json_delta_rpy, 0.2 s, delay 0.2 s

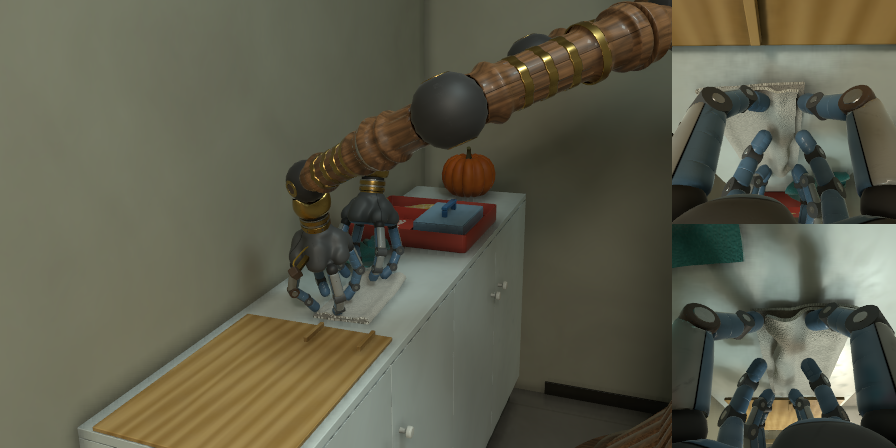R 710 136 792, -1 28 -96, -71 67 20, 72, tips 0 -46 179, 46 0 179, 0 46 179, -46 0 179. L 714 308 792, 1 -28 -96, 70 69 -19, 52, tips 0 36 179, 36 0 179, 0 -36 179, -35 0 179. Base. Camera 56 1579 1391, 43 -85 -29, -90 -44 -4

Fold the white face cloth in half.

{"right": {"position": {"x": -1.7, "y": 3.3, "z": 18.8}, "rotation": {"roll": -2.0, "pitch": 0.4, "yaw": -3.8}, "grip": 0.43, "index": {"index_x": -5.0, "index_y": 1.1, "index_z": -1.1}}, "left": {"position": {"x": -1.0, "y": 1.4, "z": 13.1}, "index": {"index_x": -0.4, "index_y": -1.3, "index_z": -0.5}}}
